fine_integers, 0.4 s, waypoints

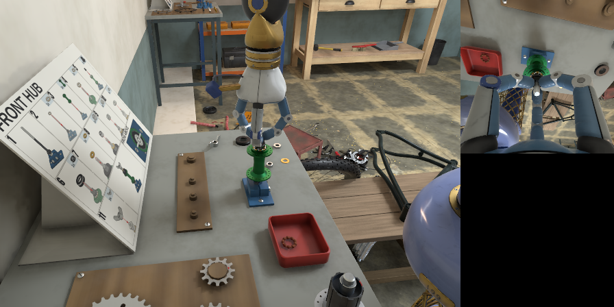R 362 -292 130, 0 0 -100, -56 -83 0, 11, tips 0 -14 132, 12 5 132, -11 6 132. Base. Camera 619 215 451, -31 -79 -53, -93 37 -1
36159,-29216,12967,-29985,9260,-3,1106,0,-1428,13208,1215,513,13240,-1149,632,13235,0,0,0

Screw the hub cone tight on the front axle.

36093,-29291,12945,-25667,18156,-60,0,0,-1380,13159,1104,466,13141,-1109,580,13140,-15,4,-3
